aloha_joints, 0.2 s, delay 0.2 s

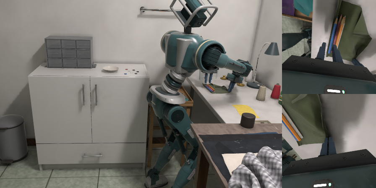R joints 71 -4 -82 51 82 -89 -16, 483 60 785, -22 6 -97, 91 -33 -23, 2. L joints 79 51 -96 123 -104 82 -34, 361 177 827, 0 0 -100, 95 -30 0, 22. Torso joints 348. Base. Camera -842 -1400 1416, 36 87 -35, 93 -37 4
[1.381, 0.885, -1.668, 2.144, -1.809, 1.431, -0.599, 0.20, 1.231, -0.076, -1.435, 0.882, 1.426, -1.554, -0.282, 0.02, 0.348, 0.000, 0.000, 0.000]

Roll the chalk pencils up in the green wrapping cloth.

[1.351, 0.737, -1.674, 2.161, -1.845, 1.448, -0.432, 0.20, 1.225, -0.096, -1.427, 0.810, 1.440, -1.554, -0.374, 0.00, 0.348, 0.000, 0.000, 0.000]
